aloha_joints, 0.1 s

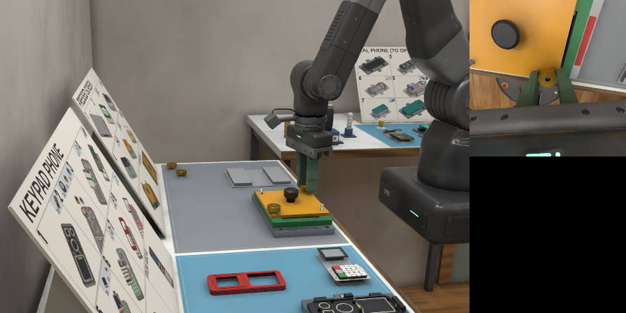R joints -2 35 121 0 24 167, 368 -53 49, 0 0 -100, 26 -96 0, 25. Torso joints 460. Base. Camera 717 1020 424, -17 -95 -27, -99 17 2
[-0.038, 0.608, 2.114, 0.000, 0.422, 2.914, 0.22, 0.460, 0.000, 0.000, 0.000]

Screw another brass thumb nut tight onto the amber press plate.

[-0.038, 0.612, 2.113, 0.000, 0.419, 2.915, 0.36, 0.460, 0.000, 0.000, 0.000]
